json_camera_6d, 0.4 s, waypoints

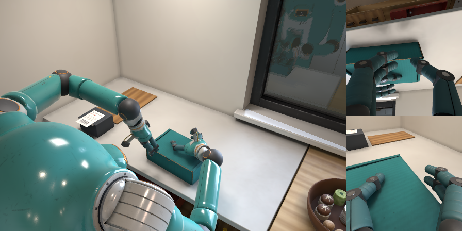R 42 99 1210, -41 -23 89, 90 -29 34, 75, tips 0 -46 146, 12 46 146, -12 46 147. L -96 126 1121, 21 62 75, -68 -46 57, 23, tips 0 20 145, 12 -20 146, -12 -20 146. Base. Camera 847, 1 -83 -56
{"right": {"position": [0.042, 0.099, 1.210], "rotation": [-0.180, -0.930, -0.319, 0.896, -0.289, 0.337], "gripper": 0.075, "thumb": [0.000, -0.046, 0.146], "index": [0.012, 0.046, 0.146], "middle": [-0.012, 0.046, 0.147]}, "left": {"position": [-0.096, 0.126, 1.121], "rotation": [-0.700, 0.632, -0.332, -0.684, -0.461, 0.566], "gripper": 0.023, "thumb": [0.000, 0.020, 0.145], "index": [0.012, -0.020, 0.146], "middle": [-0.012, -0.020, 0.146]}, "base": [0.000, 0.000, 0.000]}

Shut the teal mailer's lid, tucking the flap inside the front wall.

{"right": {"position": [0.042, 0.103, 1.215], "rotation": [-0.203, -0.924, -0.324, 0.895, -0.309, 0.322], "gripper": 0.077, "thumb": [0.000, -0.047, 0.146], "index": [0.012, 0.046, 0.146], "middle": [-0.012, 0.046, 0.147]}, "left": {"position": [-0.101, 0.122, 1.123], "rotation": [-0.731, 0.612, -0.301, -0.650, -0.490, 0.581], "gripper": 0.026, "thumb": [0.000, 0.022, 0.145], "index": [0.012, -0.021, 0.147], "middle": [-0.012, -0.021, 0.146]}, "base": [0.000, 0.000, 0.000]}
